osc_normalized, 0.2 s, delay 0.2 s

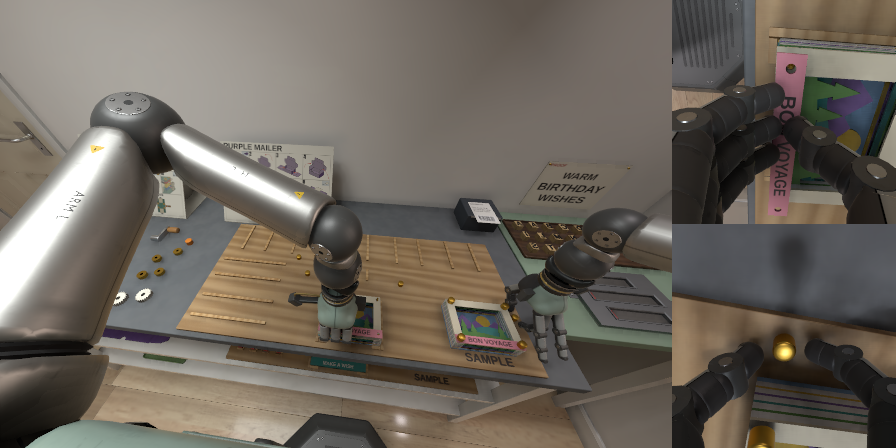R 451 -431 30, 0 -2 -100, -97 -26 1, 26, tips 0 -23 144, 23 103 129, 0 21 146, -23 101 131. L 350 28 79, -1 -1 -100, 100 -1 -1, 0, tips 0 9 145, 23 -9 147, 0 -9 147, -23 -9 147. Base. Camera 137 7 604, 72 8 -69, 11 -99 0

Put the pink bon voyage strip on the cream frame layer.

[0.000, 0.000, 0.000, 0.000, 0.000, 0.000, 0.58, 0.000, 0.000, 0.000, 0.000, 0.000, 0.000, 0.000, 0.000, 0.000, 0.000, 0.000, 0.000, 0.000, -0.003, -0.024, 0.000, 0.000, 0.000, 0.99, 0.000, 0.000, 0.000, 0.000, 0.000, 0.000, 0.000, 0.000, 0.000, 0.000, 0.000, 0.000, 0.000, 0.000, 0.000]
